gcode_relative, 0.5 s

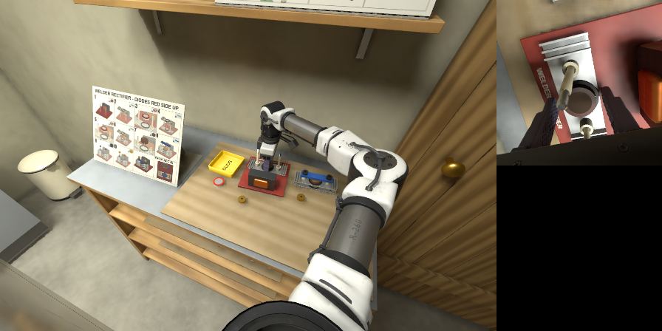R 823 187 884, 0 0 -100, -99 -10 0, 56. Base. Head 23 44. Camera 246 31 1454, 66 27 -70, 38 -92 0

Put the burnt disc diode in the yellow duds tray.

G91 G1 X0.0 Y0.0 Z5.8 A0.0 B0.0 C-0.3 S0.6
